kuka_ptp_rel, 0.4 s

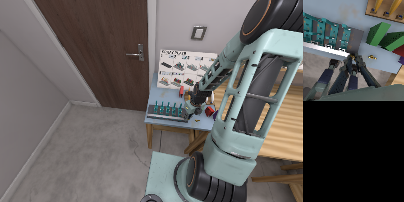R joints 9 36 6 129 -14 15 -24, 391 -21 49, 0 0 -100, 55 -84 0, 13. Torso joints 434. Base. Camera -8 149 741, 57 11 -81, 19 -98 0

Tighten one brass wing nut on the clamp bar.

PTP_REL {A1 -7.99, A2 0.08, A3 -8.90, A4 -0.39, A5 20.71, A6 0.53, A7 30.10}
GRIP(0.5)
